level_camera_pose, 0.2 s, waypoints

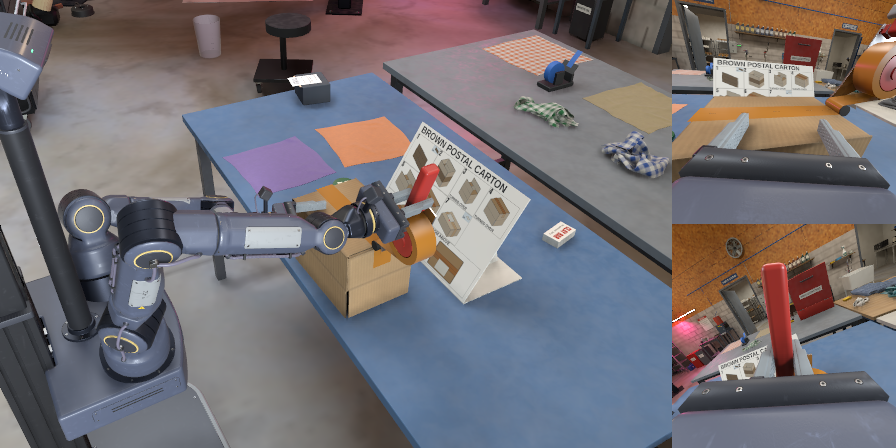R 176 705 1000, 86 0 51, 48 34 -81, 22. L -14 879 1161, 96 4 27, 27 0 -96, 100. Base. Camera 1083, 0 61 79, 100 -1 0
R544676500586500551548534419022 L496720540596504527527500404100 B500500500

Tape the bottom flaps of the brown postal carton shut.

R544676501586500551548534419000 L497722540596508527527500404100
